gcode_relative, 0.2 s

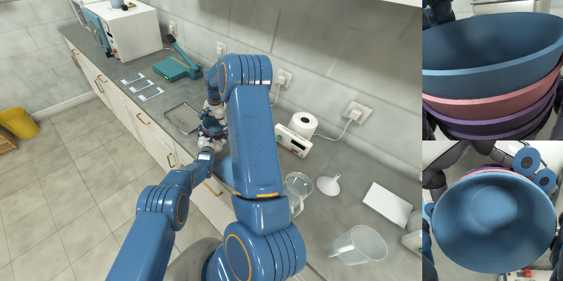R 482 -485 123, 0 0 -100, 100 0 0, 115, tips 0 -72 116, 15 70 117, -15 70 117. L 473 -474 64, 57 -81 -13, -82 -56 -8, 103, tips 0 63 117, 15 -66 119, -15 -60 119. Camera 38 -53 720, 48 -44 -76, -68 -73 0

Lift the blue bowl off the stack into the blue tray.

T1 G91 G1 X0.4 Y-1.5 Z0.3 A0.0 B0.0 C0.0 S101.0
T1 M100 (thumb) 0.0 11.1 0.0
T1 M100 (index) 0.0 -11.4 0.2
T1 M100 (middle) 0.0 -12.4 0.2
T2 G91 G1 X0.0 Y0.0 Z0.0 A0.0 B0.0 C0.0 S88.5
